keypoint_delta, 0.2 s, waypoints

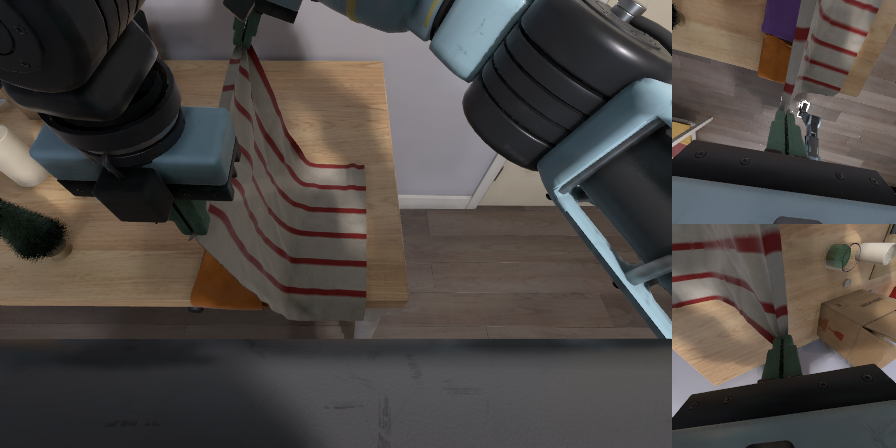R -137 266 487, -41 87 28, -91 -39 -13, 2. L -136 264 167, -7 100 6, 100 7 1, 2. Base. Head 0 58. Camera 1335, 0 85 53, 100 0 0

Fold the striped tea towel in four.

R495523501493497497502500498 L497523499485499501494498501 B500500500
